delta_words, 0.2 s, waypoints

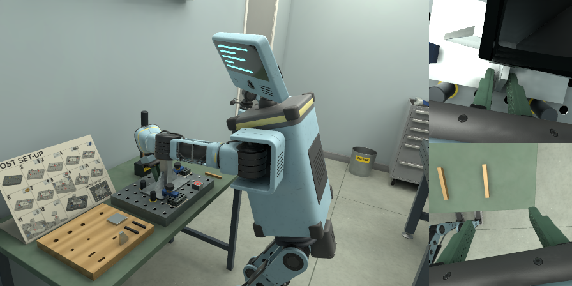R 178 515 1610, -14 99 4, 33 0 95, 79. L -218 671 1267, 33 93 -18, -48 0 -88, 19. Base. Camera 719, 2 35 94, 100 -6 0

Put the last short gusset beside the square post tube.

R right 1 near 1 L left 15 up 61 near 17 ccw 14 B501500500
